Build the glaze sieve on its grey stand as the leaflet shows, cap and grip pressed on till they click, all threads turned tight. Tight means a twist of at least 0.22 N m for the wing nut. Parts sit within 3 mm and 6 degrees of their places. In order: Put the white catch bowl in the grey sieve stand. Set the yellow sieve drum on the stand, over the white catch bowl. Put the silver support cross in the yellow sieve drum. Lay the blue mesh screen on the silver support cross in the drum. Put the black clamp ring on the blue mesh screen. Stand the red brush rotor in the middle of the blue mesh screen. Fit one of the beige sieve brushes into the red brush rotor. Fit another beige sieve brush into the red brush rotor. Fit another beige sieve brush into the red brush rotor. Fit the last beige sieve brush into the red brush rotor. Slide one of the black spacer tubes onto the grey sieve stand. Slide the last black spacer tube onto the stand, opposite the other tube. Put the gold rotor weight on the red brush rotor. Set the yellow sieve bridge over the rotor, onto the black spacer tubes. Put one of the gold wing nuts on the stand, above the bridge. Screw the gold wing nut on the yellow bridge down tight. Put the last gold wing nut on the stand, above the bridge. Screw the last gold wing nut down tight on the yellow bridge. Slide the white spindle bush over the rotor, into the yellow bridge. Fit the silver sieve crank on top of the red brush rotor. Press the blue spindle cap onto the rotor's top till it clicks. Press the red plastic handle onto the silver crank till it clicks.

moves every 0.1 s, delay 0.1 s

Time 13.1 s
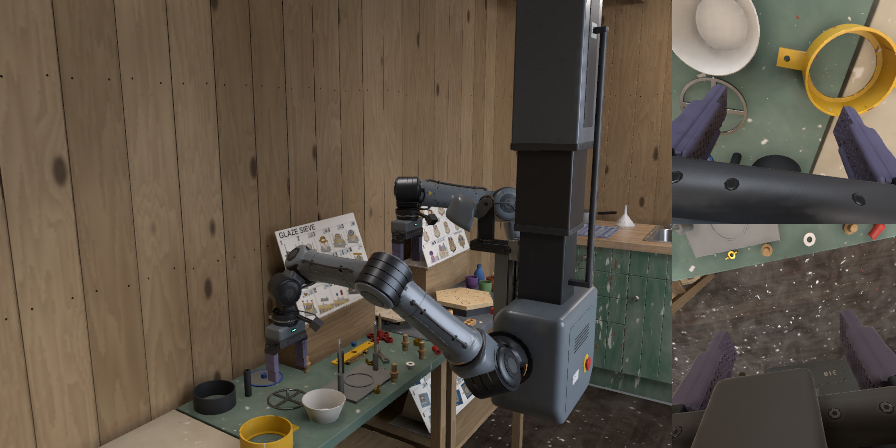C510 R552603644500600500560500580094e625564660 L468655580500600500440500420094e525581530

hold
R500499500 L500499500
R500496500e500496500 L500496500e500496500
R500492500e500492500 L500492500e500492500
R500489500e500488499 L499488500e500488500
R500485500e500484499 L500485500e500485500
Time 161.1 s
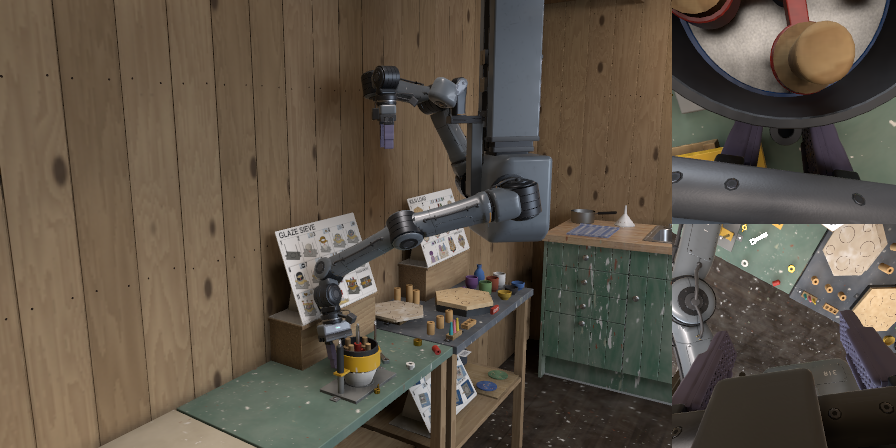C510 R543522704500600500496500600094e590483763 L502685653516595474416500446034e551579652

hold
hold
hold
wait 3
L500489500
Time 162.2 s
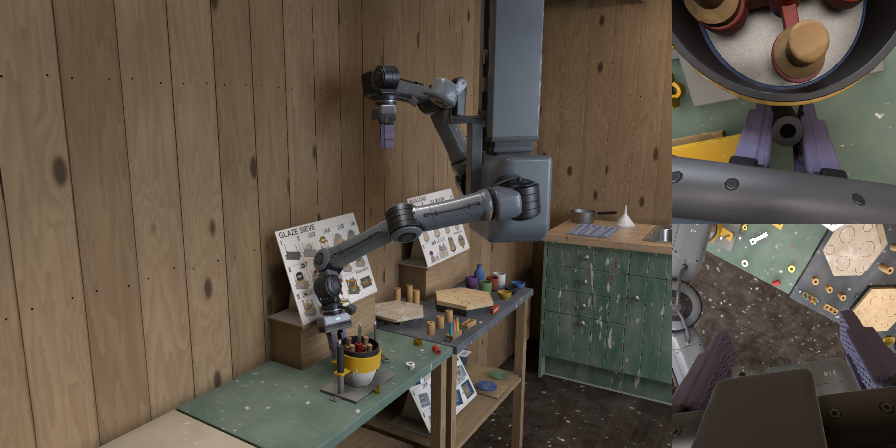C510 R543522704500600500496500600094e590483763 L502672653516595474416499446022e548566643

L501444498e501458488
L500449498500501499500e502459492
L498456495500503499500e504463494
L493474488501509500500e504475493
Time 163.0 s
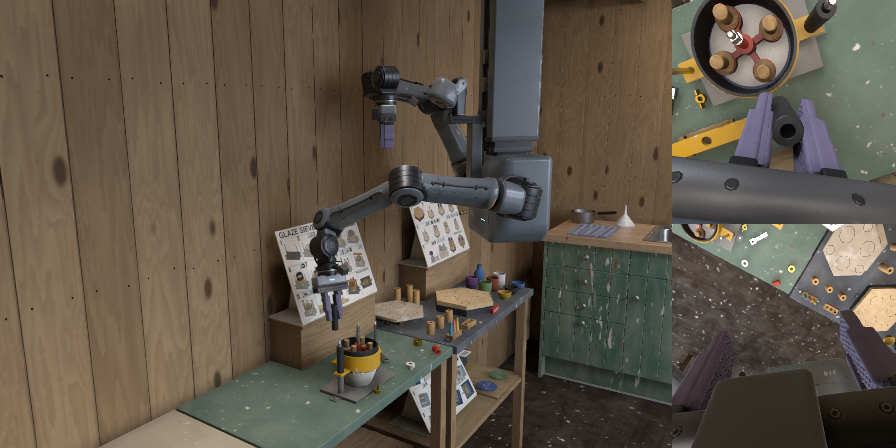C510 R543522704500600500496500600094e590483763 L496645643510596474405501468022e550545635

L484509474501519501500e502506486
L483510474501519501500e502514483
L484511474500518501500e502518483
L485513474499519501500e502517486
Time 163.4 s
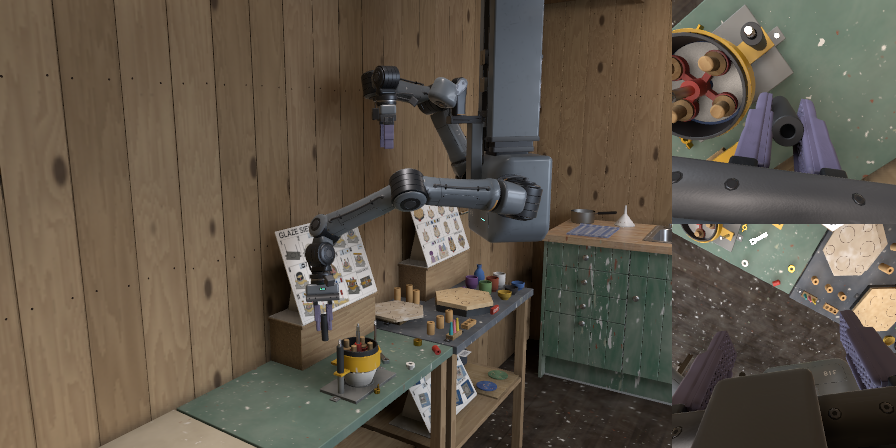C510 R543522704500600500496500600094e590483763 L489650632501596473400500496022e551551628

L484513474499519501500e502515486
L484512474499519501500e503517486
L484513474498519501500e503516490
L484516474498518501500e503520492
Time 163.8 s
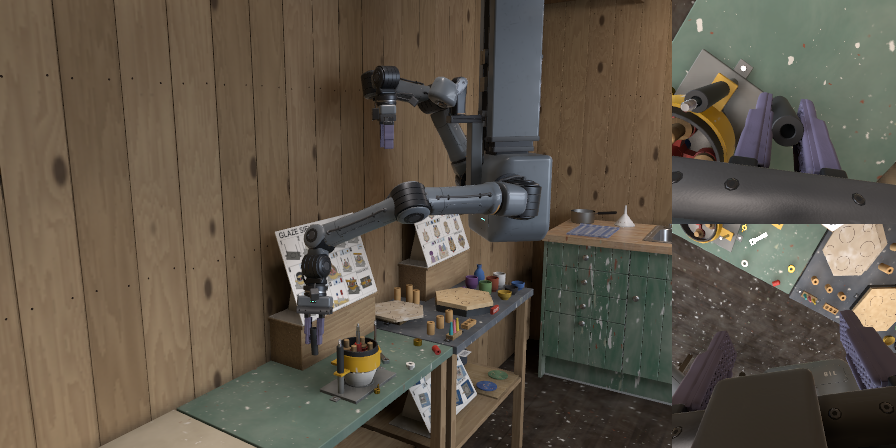C510 R543522704500600500496500600094e590483763 L481655620493596473403500525022e551558623

L484521476498517501500
L490534483498512501500
L495544494499506501500e500538514
L499541500
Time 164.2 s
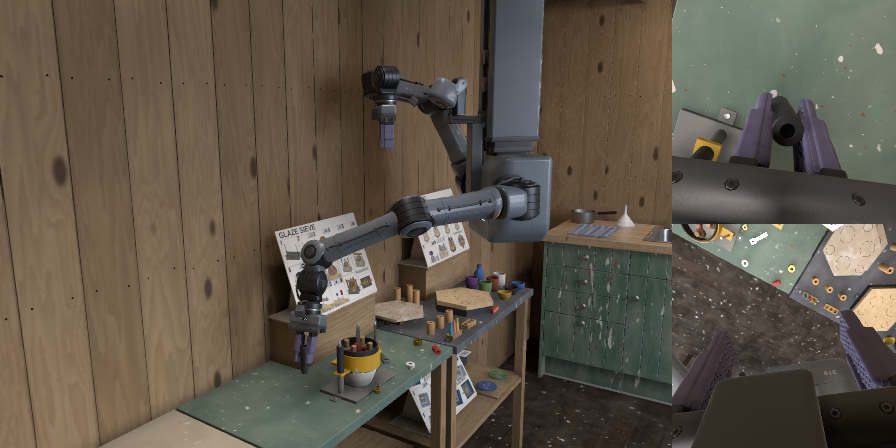C510 R543522704500600500496500600094e590482763 L476667611486595472411500545022e552571626

L501529500
L499514500
hold
hold
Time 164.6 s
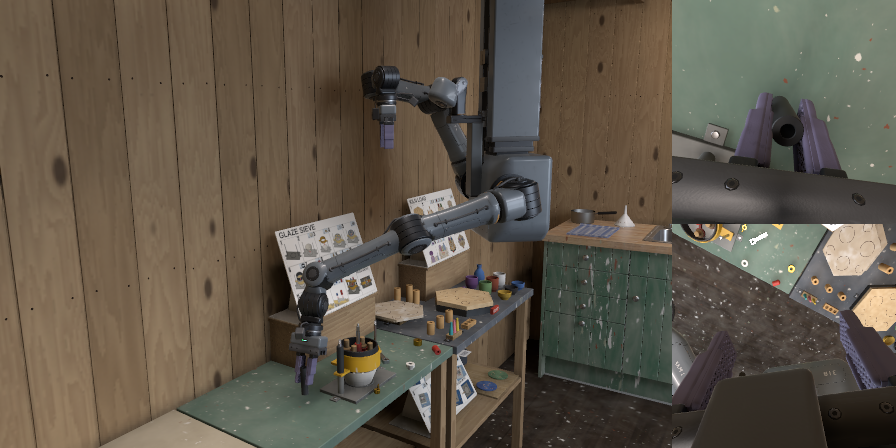C510 R543522704500600500496500600094e590482763 L476678611485595472411500546022e552579631

hold
L500508501501499501500
L500515501501498502500
L501517501
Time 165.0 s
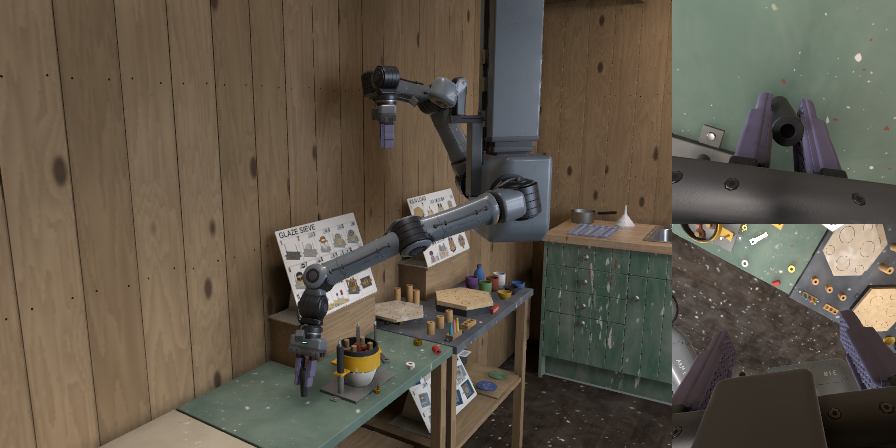C510 R543522704500600500496500600094e590482763 L476681612485595473410498544022e553581632

L499512501501500501512
L499506501
hold
hold
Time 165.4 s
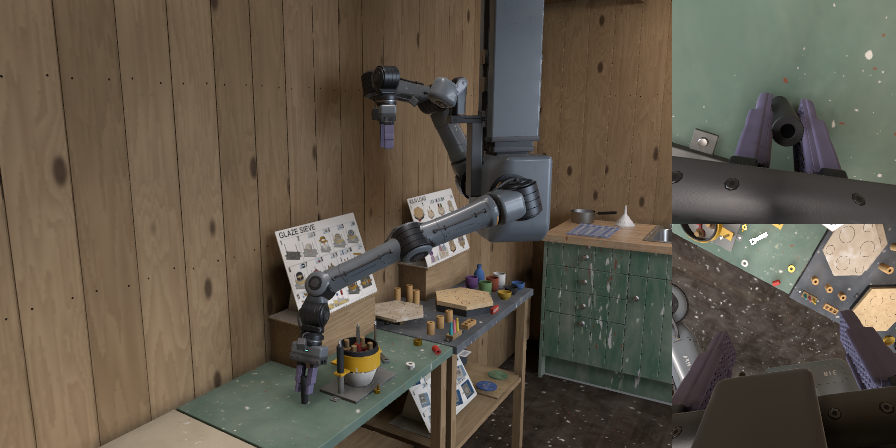C510 R543522704500600500496500600094e590482763 L476685612484595474410497544026e553585634

L500500500
hold
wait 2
L502490502
L503478505
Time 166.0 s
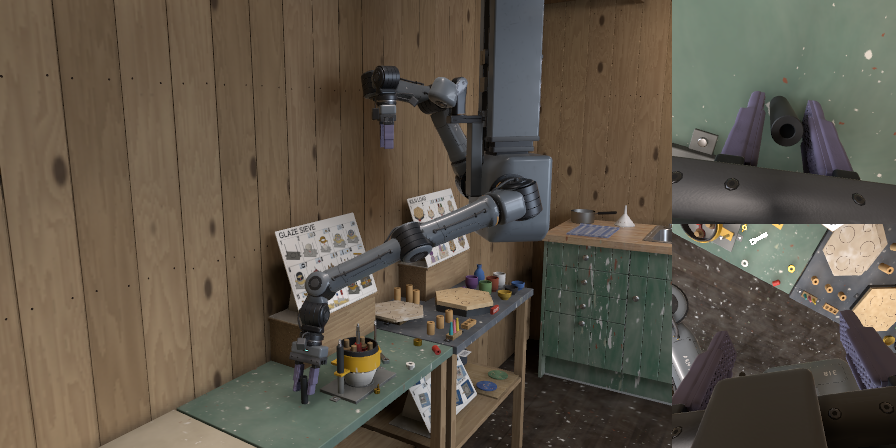C510 R543522704500600500496500600094e590482763 L476684612484595474410497544034e553582631

L502464504
L503459506499499500503
L503466506496497501500
L503482508493495501500
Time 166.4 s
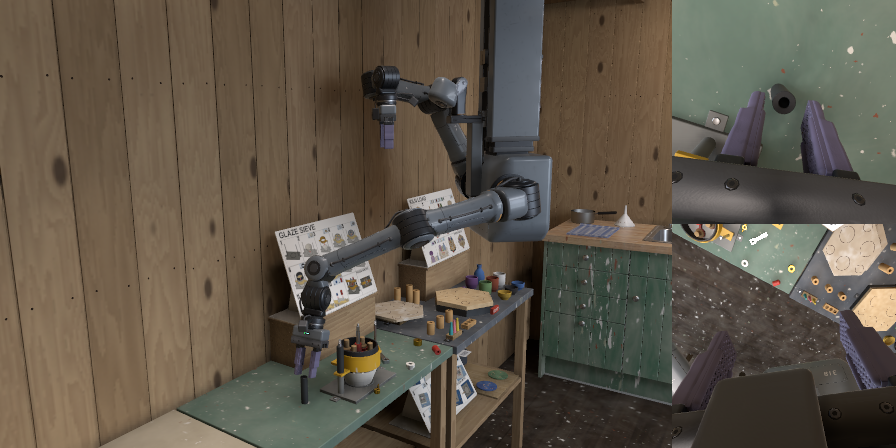C510 R543522704500600500496500600094e590482763 L477669614483595472410497543034e553568621

L504497508492495500500
L502503507493496500500
L502503503496497501500
hold
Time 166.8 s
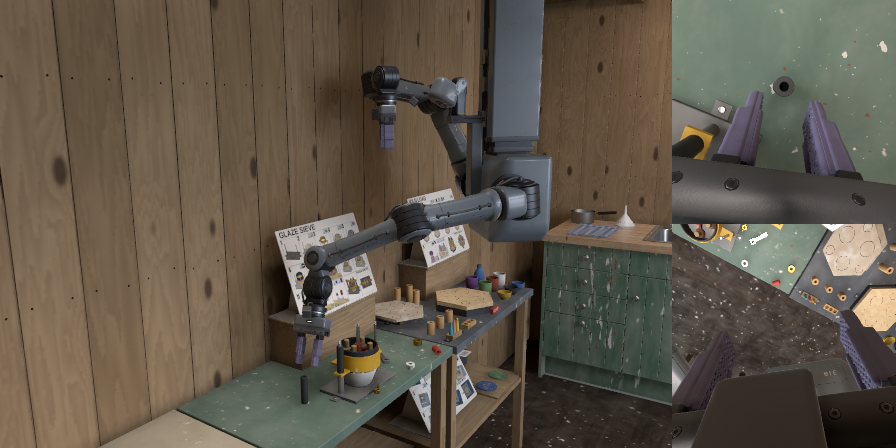C510 R543522704500600500496500600094e590482763 L478667618484591461407500538037e551570626

L500500500499500500500
hold
hold
L499507497
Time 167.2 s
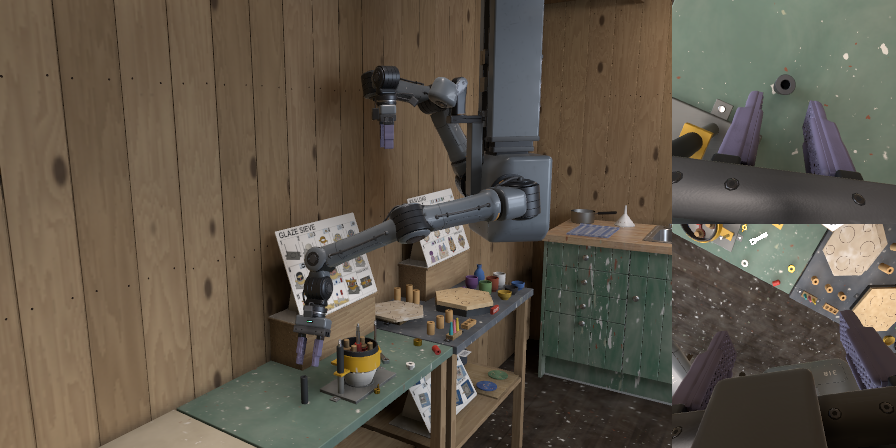C510 R543522704500600500496500600094e590482763 L478667618484590460407500537037e551570627

L497514495
L497521492
L496524490
L497522491
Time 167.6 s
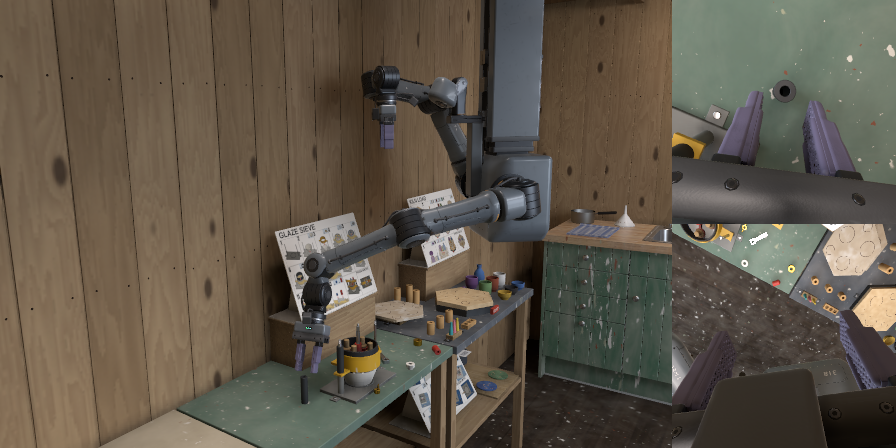C510 R543522704500600500496500600094e590482763 L477674615484590460407500537037e552577632

L497515494501500500500
L498507496
hold
hold
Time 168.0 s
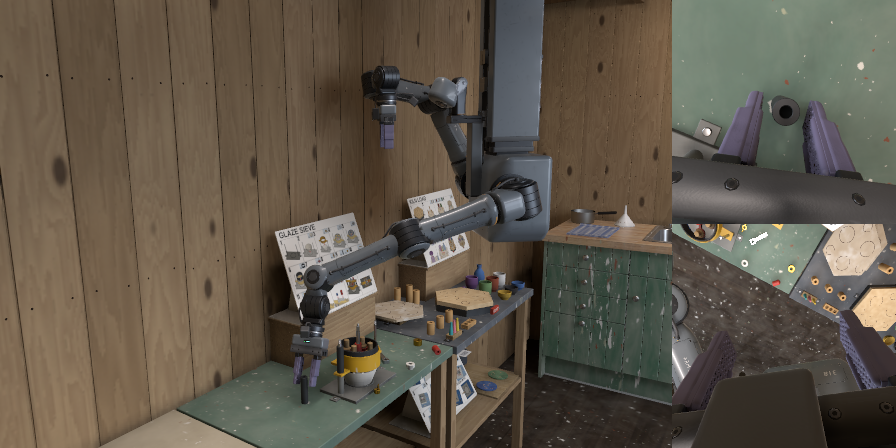C510 R543522704500600500496500600094e590482763 L476680613484591461407500537037e552582636

L500500500499500500463
hold
hold
hold
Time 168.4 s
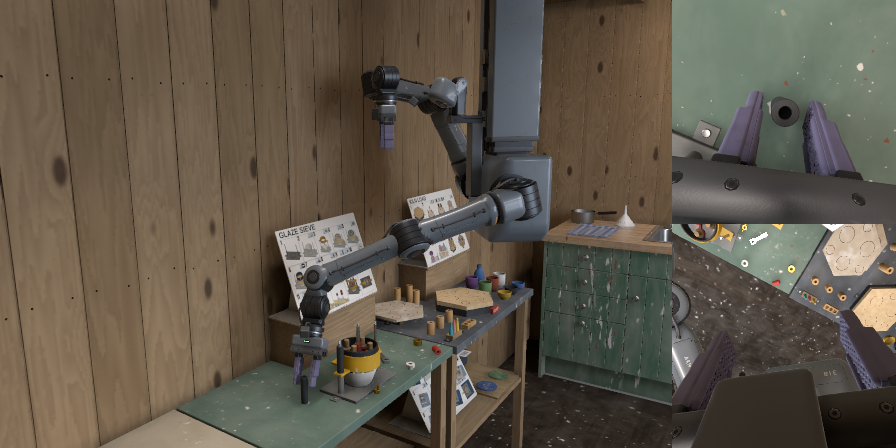C510 R543522704500600500496500600094e590482763 L476680613484590460407500537037e552583637

hold
hold
hold
hold
L502490501
